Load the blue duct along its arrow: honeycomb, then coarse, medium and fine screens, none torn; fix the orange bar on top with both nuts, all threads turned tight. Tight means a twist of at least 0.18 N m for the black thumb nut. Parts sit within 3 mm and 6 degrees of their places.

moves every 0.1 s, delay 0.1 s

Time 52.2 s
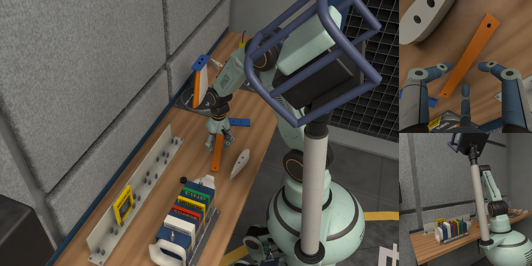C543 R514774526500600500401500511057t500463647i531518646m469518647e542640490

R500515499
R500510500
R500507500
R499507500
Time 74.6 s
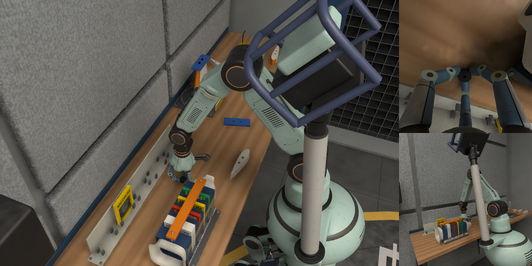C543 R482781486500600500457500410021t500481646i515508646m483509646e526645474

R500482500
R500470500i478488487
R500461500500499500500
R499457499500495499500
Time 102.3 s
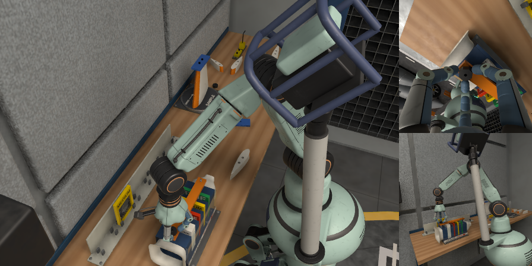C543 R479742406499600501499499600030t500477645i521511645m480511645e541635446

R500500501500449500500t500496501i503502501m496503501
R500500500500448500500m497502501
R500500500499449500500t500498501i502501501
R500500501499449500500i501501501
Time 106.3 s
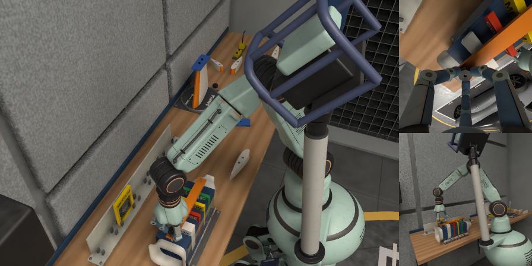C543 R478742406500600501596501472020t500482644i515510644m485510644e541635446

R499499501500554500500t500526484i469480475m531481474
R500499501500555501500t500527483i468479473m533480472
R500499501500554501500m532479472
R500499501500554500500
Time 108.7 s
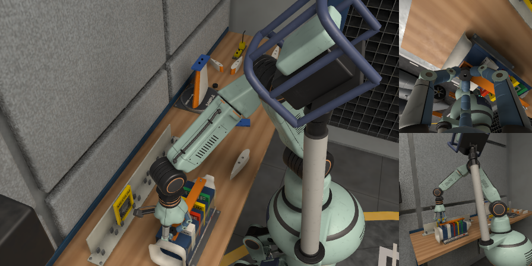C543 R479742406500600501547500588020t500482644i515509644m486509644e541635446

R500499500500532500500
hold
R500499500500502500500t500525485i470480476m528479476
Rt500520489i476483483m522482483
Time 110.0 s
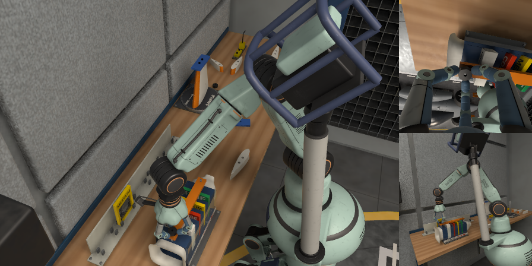C543 R479742406500600501559500581028t500477645i519511645m482511644e541635446

R500500500500454500500i501500500
R500500500500450500500
R500500501500449500500t500498501i503502501m496502501
R500500501500449500500t500497501i504502501m496502501
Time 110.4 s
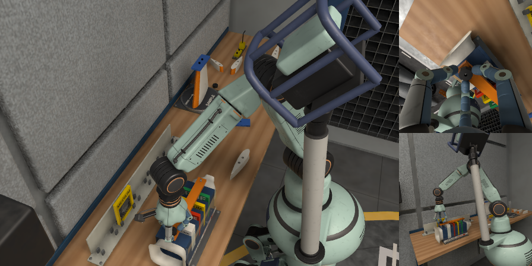C543 R479742406499600501491499600031t500475645i520512645m480512645e541635446

R500500501500448500500t500497501i504502501m496502501
R500500500500448500500t500497501i503502501m497502501
R500500500500449500500
R500500500500449499500
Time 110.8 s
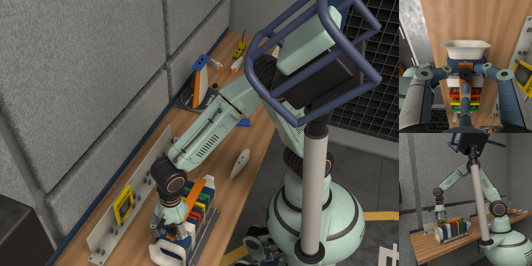C543 R479742407499600500423499564040t500472646i524514646m476514646e541635446

R500500500500449499500
R500500500500449500500
R500500500500450500500
R500500500500449500500
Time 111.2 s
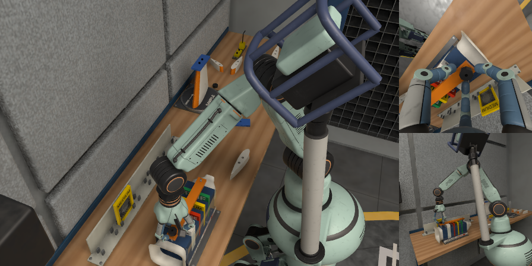C543 R479742407500600501400500492040t500472646i524514646m476514646e541635446

R499500500500449500500
R499500500500450500500
R500500500500448500500
R500500500500449500500
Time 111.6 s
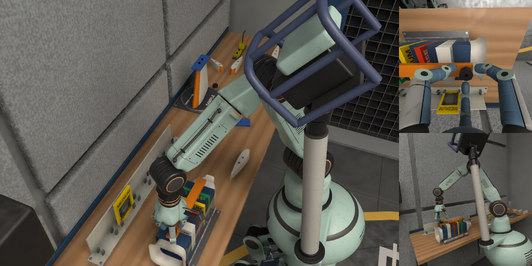C543 R478742407499600500435500424040t500472646i524514646m476514646e541635446

R500500500500449500500
R499500500500449500500
R500500500500449500500
R500500500500449500500
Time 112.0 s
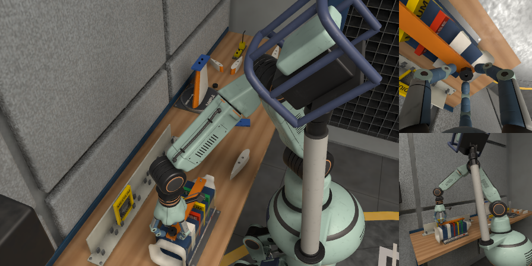C543 R478742407500600500506500400040t500472646i524514646m476514646e541635446

R500500499500449500500
R500500499501449500500
R500500499501449500500
R500500500500450500500
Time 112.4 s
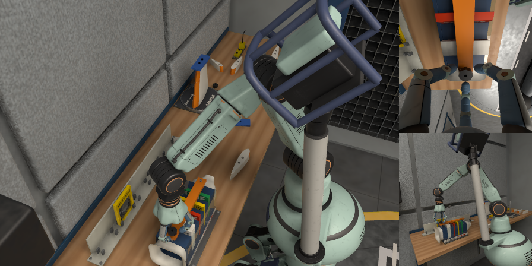C543 R478742406500600501567501426040t500472646i524514646m476514646e540635446

R500500500500449500500
R500500500500449500500
R501500500500449500500
R501500500500449500500
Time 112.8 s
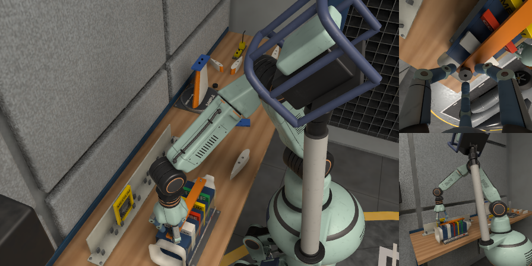C543 R478742406499600501600501494040t500472646i524514646m476514646e540635446

R500500500500460500500
R500500500500481500500
hold
hold
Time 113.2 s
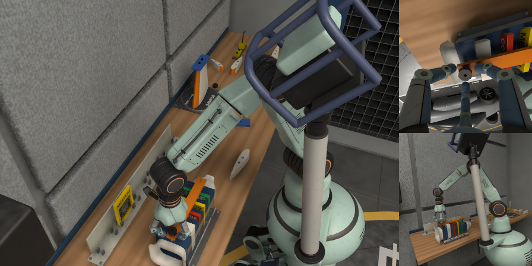C543 R479742406499600501592500539040t500472646i524514646m476514646e541635446

Rt500505500i496497500m504497500
Rt500504499i497498499m503498499
R500500500500502500500t500513495i483490493m517490493
R500500500500503500500t500504500i497498500m503498500
R500500500500508500500t500496502i499500502m500500502
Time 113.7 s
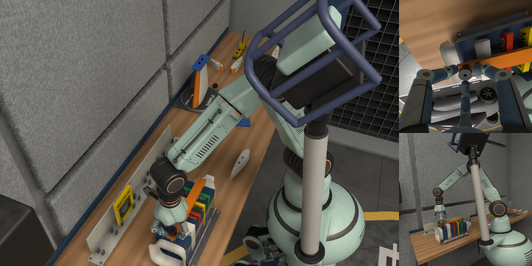C543 R479742406499600501592500538027t500478645i518511645m482510644e541635446

R500500500500517500500t500506498i491495497m508496497
R499501500500532500500t500519490i476487485m523487485
R499500500500546500500t500531482i465480471m534480472
R499499500500552500500t500525486i469483476m531482476
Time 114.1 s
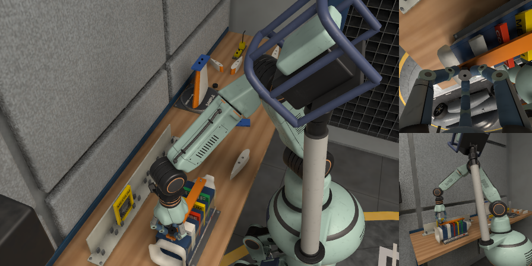C543 R478742406499600501600500502021t500481644i516508645m485510644e540635446

R500499500500554501500t500526484i466482472m533480472
R500499500500554501500t500527483i464482470m534478470
R500499501499555500500
R499499501499554500500
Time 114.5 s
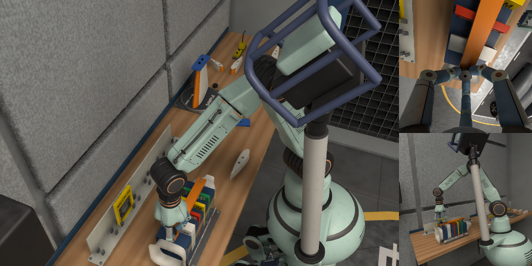C543 R478742406499600501570501428020t500482644i516507644m485510644e541635446

R499499501500554500500
R500499501500554500500
R500499501500554500500
R500499501500554500500i464483471
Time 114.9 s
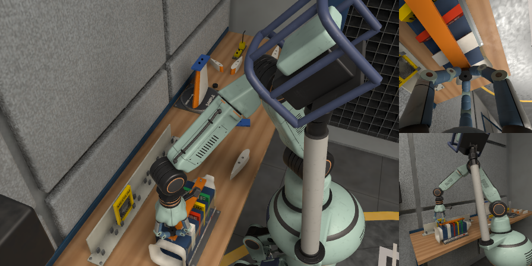C543 R478742406499600500496500400020t500482644i516508644m485510644e541635446

R500499501500555500500
R500499502500554500500
R500499502500553500500
R500499502500555500500
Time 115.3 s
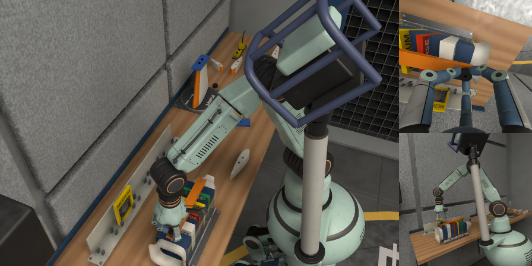C543 R478742406499600501424500435020t500482644i516508645m485510644e541635446

R501499502500554500500t500526484i463484470
R501499502500554500500
R501499502500554500500
R501499502500554500500
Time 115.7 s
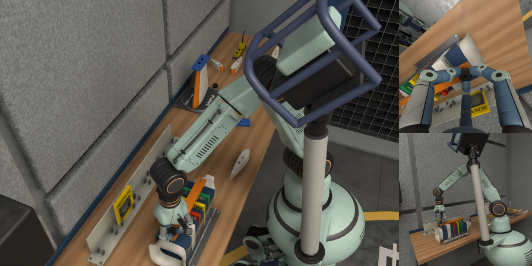C543 R478742406499600501400499501020t500482644i516508644m485510644e541635446

R501499502500554500500
R502499502500555500500
R502499501500555500500
R502499501500553500500
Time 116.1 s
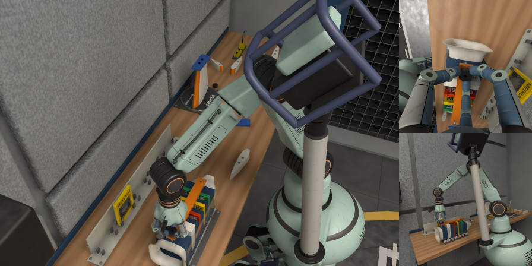C543 R478742406499600501441499581020t500482644i516508644m485510644e541635446

R502499501500553500500i462485470m534477470
R502499501500555500500
R502499501500554500500
R502499500500554500500
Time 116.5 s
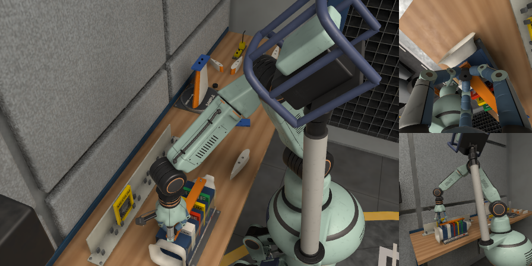C543 R478742406499600501518500598020t500482644i516508644m485510644e541635446

R501499500500550500500
R501499500500532499500
R501499500500512500500i460489470m532475470
hold
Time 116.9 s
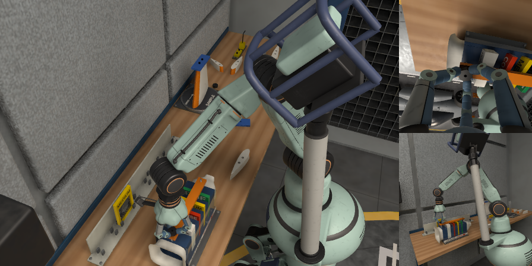C543 R478742406500600501569500573020t500482644i518505644m488512644e541635446

hold
R500500500i459491470m530473470
hold
Ri458492469m530472469
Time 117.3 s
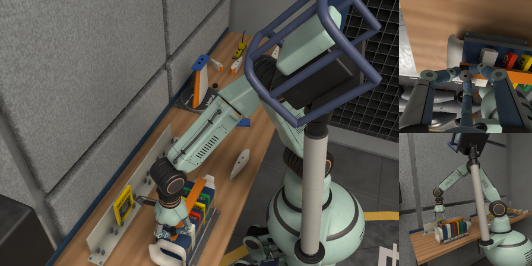C543 R478743406499600501569500573020t500482644i518505644m488512644e541635446

hold
hold
R500499500t500514493i475494487m518486487
R500498500t500501500i500499500m501500500
R500497500t500498500i502500500m499501500
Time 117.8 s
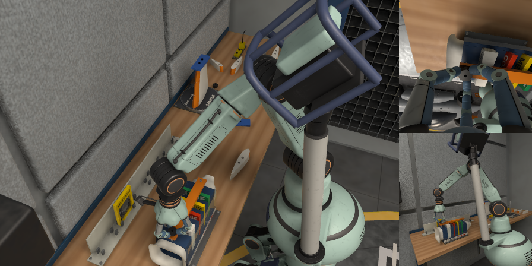C543 R478742406499600501569500573021t500482644i518507645m487512644e541635446

R500496500t500496500i503501500m497501500
R500491500500500500500t500493500i505504500m493502500
R500487500t500492501i505507500m490502501
R501488500500499500500i504506501
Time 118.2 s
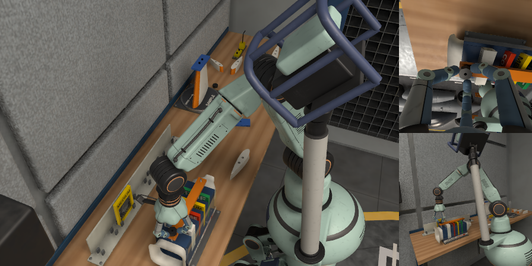C543 R478739406499600501569500572032t500475645i523509645m482514645e542634447

R501490502500496500500t500497501i502504501m495500501
R502487511500491500500t500499501m498500501
R504484521500486500500m499500501
R508489533500483501500i500501500
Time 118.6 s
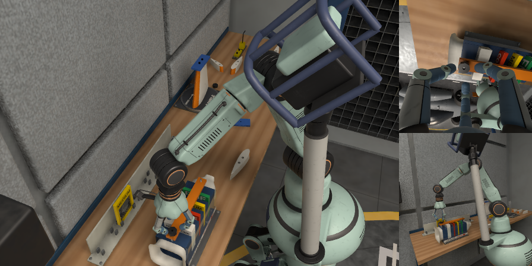C543 R479735408499600501564500577042t500471646i525514646m475515646e545633449

R510496543501482501500
R511499547501482501500
R511499548501482501500
R511499548501481501500
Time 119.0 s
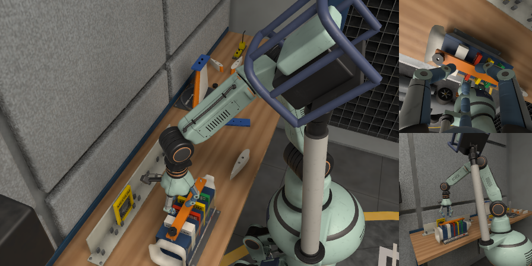C543 R483732428497600500538501592042t500471646i525515646m475515647e556628458

R511499548501481501500
R511500547501481501500
R511500547501481501500
R511499547502481501500
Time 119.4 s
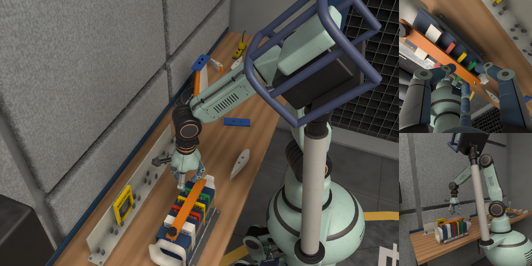C543 R488732449495600500510501599042t500471646i525515646m475515647e565626462

R511499548502481501500
R511500548501481500500
R511500548501482500500
R511499549502481501500
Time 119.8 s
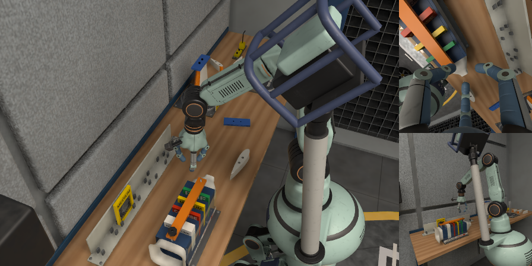C543 R492731470494600499482500598042t500471646i525515646m475515647e570625462

R511499548502481501500
R511500548501481501500
R511500548501481501500
R511500548502481501500
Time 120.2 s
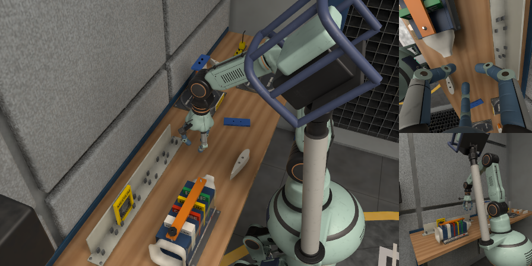C543 R497731491493600498455499589042t500471646i525515646m475515647e568625462

R511500549502481501500
R511500549502481500500
R511500548501481500500
R510500548501481501500
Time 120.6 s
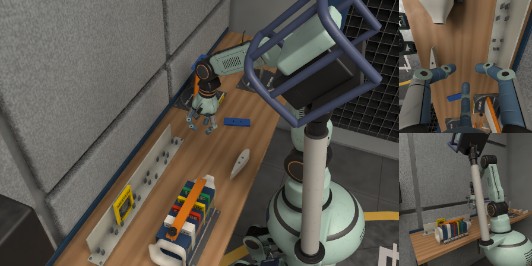C543 R501731512492600497432497573042t500471646i525515646m475515647e563627467

R511500549502481501500
R511500548502481501500
R511500548501481501500
R511500547501482500500
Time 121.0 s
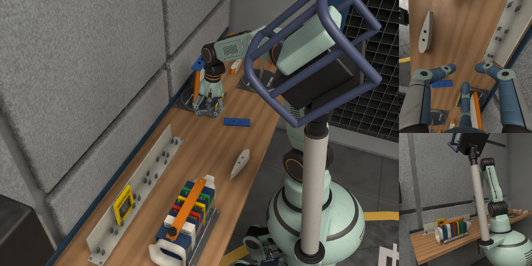C543 R505731531492600496416495553042t500471646i525515646m475515647e558629474

R511500547502482500500
R511500548502481501500
R511500548501481501500
R512501548501481501500
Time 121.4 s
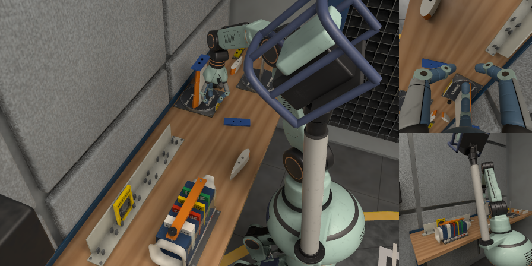C543 R510731554492599494403494524042t500471646i525515646m475515647e553636491

R512501547502481501500
R511500547502482501500
R511500547501482501500
R511500545501482501500
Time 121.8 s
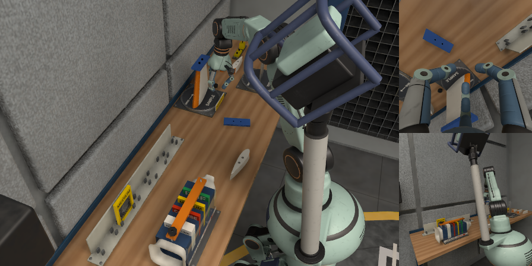C543 R514730573492599493400492499042t500471646i525515646m475515647e551642502

R510500542501483501500
R507500532501487500500
R505501521501492500500
R502501510501496500500
